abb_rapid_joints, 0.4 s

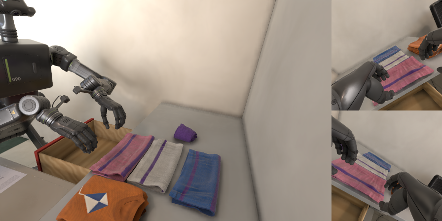R joints 52 27 -40 97 25 -63 37, 632 -109 892, 31 19 -93, 93 15 34, 40, tips 15 20 124, 21 74 125, 4 75 125, -13 75 122, -27 77 109. L joints 64 23 -60 98 18 -77 70, 613 45 903, 29 -19 -94, -96 -11 -28, 37, tips 15 -21 125, 21 -73 126, 4 -73 126, -13 -74 122, -27 -76 109. Torso joints 239. Base. Camera 1110 -492 1304, -38 83 -40, 89 45 9
T_ROB_R: MoveAbsJ [51.7,26.5,-40.3,96.7,25.4,-63.2,36.6], vmax, fine, tool0;
T_ROB_R: g_MoveTo 39.9;
T_ROB_R: Set_thumb [15.0,19.6,124.5];
T_ROB_R: Set_index [21.0,74.4,125.3];
T_ROB_R: Set_middle [3.8,74.5,125.3];
T_ROB_R: Set_ring [-12.9,74.8,121.9];
T_ROB_R: Set_little [-27.1,76.8,108.9];
T_ROB_L: MoveAbsJ [64.3,22.8,-59.8,98.1,18.3,-76.7,69.6], vmax, fine, tool0;
T_ROB_L: g_MoveTo 36.6;
T_ROB_L: Set_thumb [15.2,-21.1,124.8];
T_ROB_L: Set_index [20.6,-72.6,125.8];
T_ROB_L: Set_middle [3.9,-72.7,125.6];
T_ROB_L: Set_ring [-12.6,-73.9,122.1];
T_ROB_L: Set_little [-27.5,-75.6,109.0];
Set_torso [239.0];
Set_base [0.0,0.0,0.0];

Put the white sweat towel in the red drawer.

T_ROB_R: MoveAbsJ [51.9,26.3,-40.4,95.9,25.5,-62.9,36.4], vmax, fine, tool0;
T_ROB_R: Set_thumb [14.5,20.2,124.5];
T_ROB_R: Set_index [21.0,74.0,125.3];
T_ROB_R: Set_middle [3.9,74.1,125.2];
T_ROB_R: Set_ring [-12.8,74.3,121.9];
T_ROB_R: Set_little [-27.0,77.0,108.9];
T_ROB_L: MoveAbsJ [64.3,22.7,-59.9,97.5,18.3,-76.3,69.5], vmax, fine, tool0;
T_ROB_L: g_MoveTo 36.4;
T_ROB_L: Set_thumb [15.4,-21.6,124.8];
T_ROB_L: Set_index [20.5,-72.8,125.8];
T_ROB_L: Set_middle [3.9,-71.9,125.6];
T_ROB_L: Set_ring [-12.6,-74.0,122.0];
T_ROB_L: Set_little [-27.5,-75.7,109.0];
Set_base [20.5,2.1,0.5];
